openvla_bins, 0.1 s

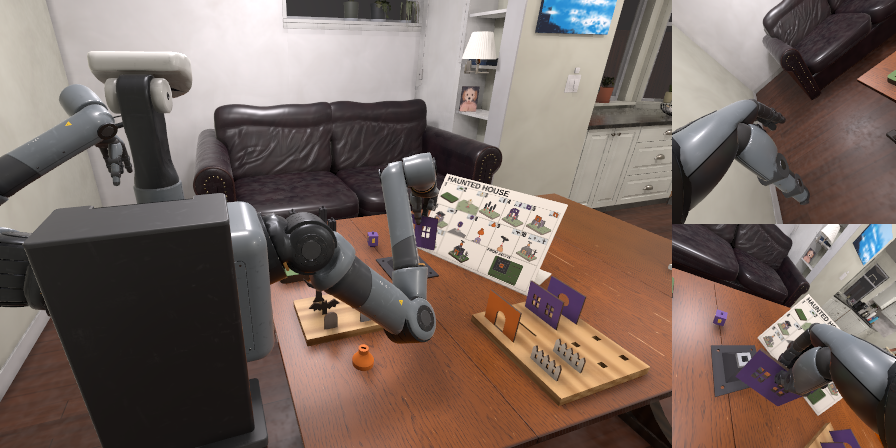R 240 -17 1067, 5 86 51, 43 -48 77, 0, tips 17 40 123, 24 55 124, 6 54 124, -14 42 56. L -586 -135 1005, -1 91 42, 31 40 -86, 96, tips 17 13 122, 29 -106 123, 6 -107 125, -18 -107 121. Base. Camera 673, 1 -91 -42

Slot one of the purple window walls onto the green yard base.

113 122 137 128 120 125 0 128 128 128 128 128 128 128 128 128 128 128 128 128 128 128 128 128 128 255 128 128 128 128 128 128 128 128 128 128 128 128 128 128 128
